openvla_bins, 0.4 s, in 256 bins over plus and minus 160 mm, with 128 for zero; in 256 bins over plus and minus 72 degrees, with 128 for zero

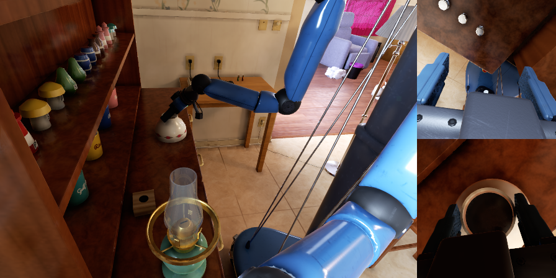R -170 -106 995, -64 44 63, 41 -50 76, 71. L 47 350 348, -6 82 56, -58 -49 65, 94. Base. Camera 586, 6 -82 -57

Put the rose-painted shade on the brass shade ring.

135 112 78 127 123 121 166 128 128 128 128 128 128 255 128 128 128
